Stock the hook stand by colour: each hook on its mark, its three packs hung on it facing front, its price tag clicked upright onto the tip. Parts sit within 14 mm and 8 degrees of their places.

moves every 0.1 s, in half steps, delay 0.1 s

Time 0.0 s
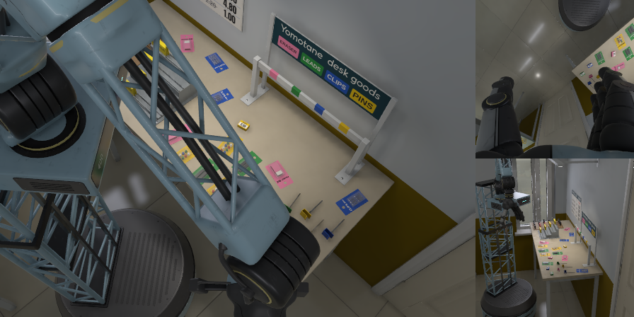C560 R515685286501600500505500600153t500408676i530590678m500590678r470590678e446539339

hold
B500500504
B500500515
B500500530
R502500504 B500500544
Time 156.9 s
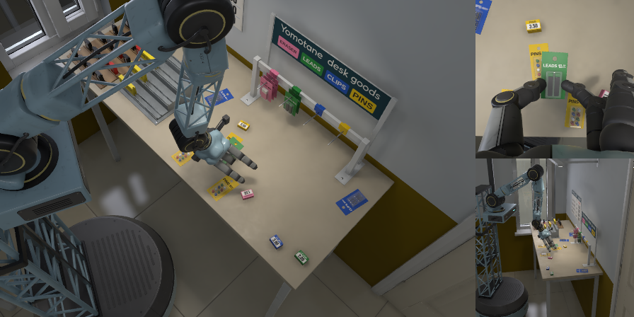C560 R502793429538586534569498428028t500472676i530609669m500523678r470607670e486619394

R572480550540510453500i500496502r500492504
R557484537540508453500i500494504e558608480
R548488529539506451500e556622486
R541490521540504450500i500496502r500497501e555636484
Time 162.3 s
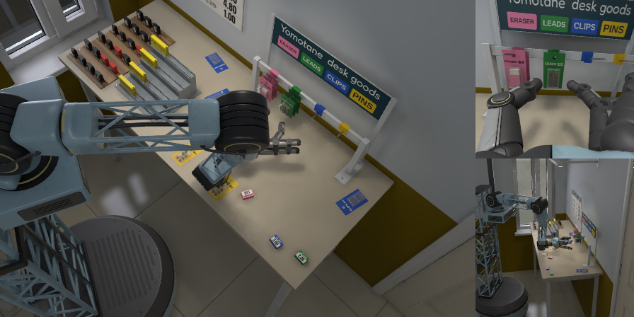C560 R539780451573486567567498426046t500464676i530625657m500533679r470624657e508679376

R487494501490492518500
R482492502487490522500
R477492506483488532500
R474492506478484538500
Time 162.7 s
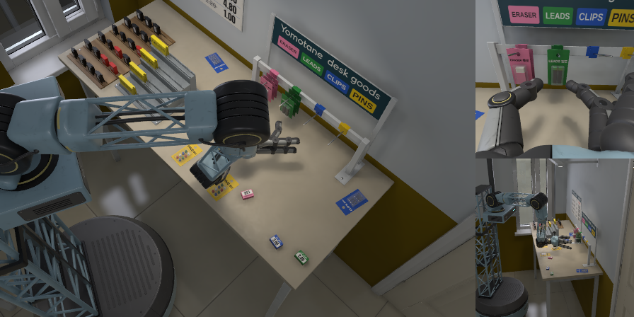C560 R536780451571500571571503429043t500466676i530625657m500532679r470624658e508670375

R470490508475482543500
R467490509474482545500e460366519
R465492515471482548500
R463496518469482549500
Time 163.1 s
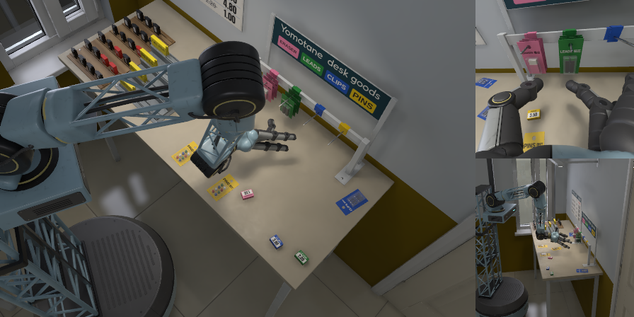C560 R529779453557531576576515437043t500466676i530625657m500532679r470624658e502647377

R462498523467484548500
R462502527465486546500
R463504533465488544500
R463506535466490542500
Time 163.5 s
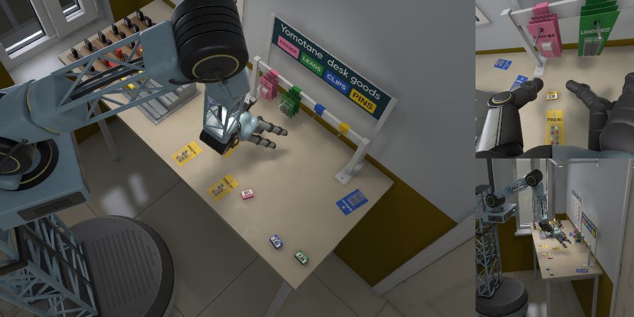C560 R521780458534562570575527440043t500466676i530625657m500532679r470624658e493626381

R464510538465492539500
R465514544463492535500
R463516550464494531500
R461518556463498528500
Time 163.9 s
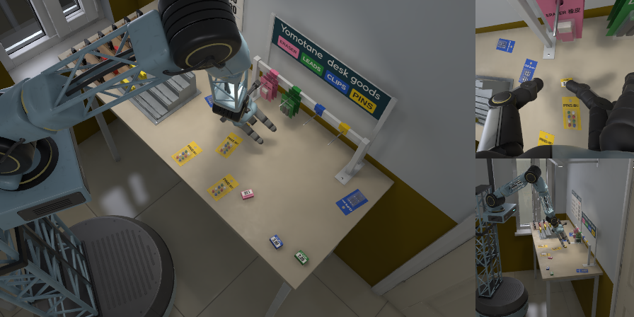C560 R512783466512583554570532436043t500466676i530625657m500532679r470624658e489619382

R458522561463502525500e522542525
R456526567461504521500e513542565
R456530570461508517500
R455528568465510512500
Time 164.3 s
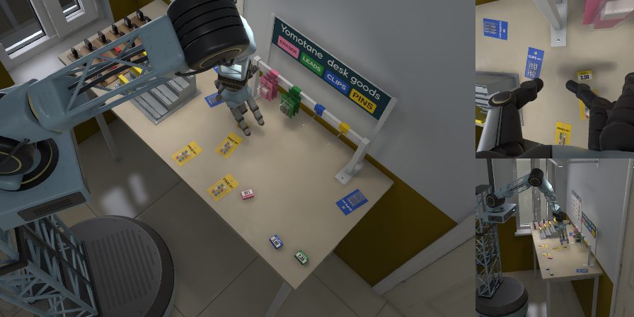C560 R504787476499594534564527428043t500466676i530625657m500532679r470624658e492626388

R459526562469510505500
R464526555470510501500
R465526554470512498500e462522617
R465526554472512495500
